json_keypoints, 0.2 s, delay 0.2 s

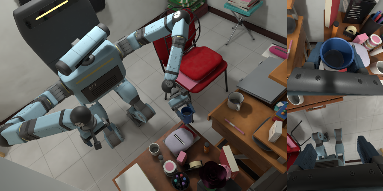R 577 -195 418, 0 0 -100, 0 -100 0, 94. L 714 199 277, 89 -15 -42, -16 -99 0, 54. Camera 1093 -133 1191, -56 22 -80, 60 77 -21
{"right": {"points": [577.4, -195.1, 538.2, 577.4, -138.1, 418.2, 577.4, -252.1, 418.2]}, "left": {"points": [606.7, 216.2, 328.0, 708.0, 161.9, 277.3, 720.1, 235.3, 277.2]}}

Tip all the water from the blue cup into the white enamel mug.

{"right": {"points": [577.5, -195.1, 538.6, 577.5, -138.1, 418.6, 577.5, -252.1, 418.6]}, "left": {"points": [613.4, 300.7, 300.5, 721.0, 264.8, 249.9, 723.1, 329.1, 249.8]}}
